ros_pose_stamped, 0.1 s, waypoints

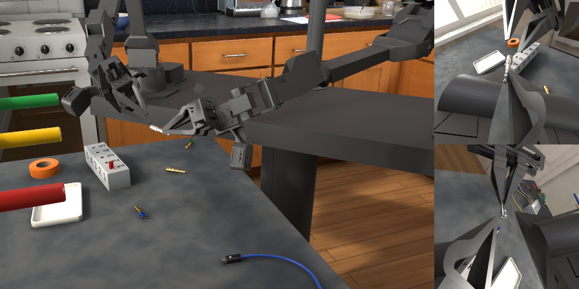R 531 -147 152, 39 83 -40, 54 15 83, 27. L 540 -86 133, 23 -88 -42, -91 -4 -41, 5. Camera 1178 315 433, -83 -39 -40, -43 90 0
right_pose: {position: {x: 0.5314, y: -0.1465, z: 0.1521}, orientation: {x: 0.356, y: 0.758, z: 0.547, w: 0.002}}
right_gripper: {position: 0.0272}
left_pose: {position: {x: 0.5397, y: -0.0860, z: 0.1334}, orientation: {x: 0.529, y: -0.655, z: 0.491, w: 0.223}}
left_gripper: {position: 0.0052}

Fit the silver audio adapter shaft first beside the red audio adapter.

right_pose: {position: {x: 0.5339, y: -0.1401, z: 0.1477}, orientation: {x: 0.354, y: 0.760, z: 0.545, w: 0.000}}
right_gripper: {position: 0.0269}
left_pose: {position: {x: 0.5396, y: -0.0860, z: 0.1335}, orientation: {x: 0.524, y: -0.660, z: 0.491, w: 0.220}}
left_gripper: {position: 0.0000}
